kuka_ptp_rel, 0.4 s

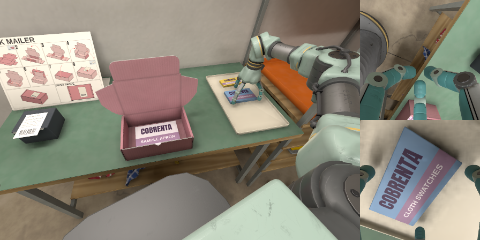R joints 90 65 -102 59 -112 95 -20, 492 -598 31, 0 0 -100, -96 27 0, 136, tips 0 -76 147, 66 38 147, -66 38 147. L joints 131 61 -117 137 -110 96 88, 371 270 191, 21 0 -98, 69 70 15, 14, tips 0 15 146, 13 -8 146, -13 -8 147. Torso joints 257. Base. Head -28 48. Camera 95 -38 531, 59 -31 -74, -47 -88 0

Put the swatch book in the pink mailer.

R: PTP_REL {A1 -0.79, A2 -0.16, A3 0.22, A4 -0.22, A5 0.34, A6 -0.76, A7 0.25}
R: GRIP(135.1)
R: SET_thumb({thumb_x 0.0, thumb_y 3.3, thumb_z -0.8})
R: SET_index({index_x -1.5, index_y -1.0, index_z 0.0})
R: SET_middle({middle_x 1.8, middle_y -0.4, middle_z -0.6})
L: GRIP(14.4)
